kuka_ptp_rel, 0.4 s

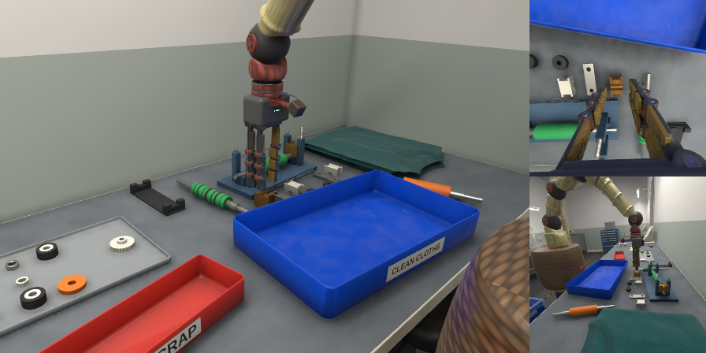R joints 5 33 31 74 0 41 -15, 679 -52 77, 0 0 -100, -18 98 0, 39. Torso joints 246. Base. Camera 28 470 434, 72 -58 -39, -62 -79 2

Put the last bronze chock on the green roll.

PTP_REL {A1 0.16, A2 0.25, A3 -0.09, A4 -0.25, A5 0.00, A6 0.08, A7 -0.16}
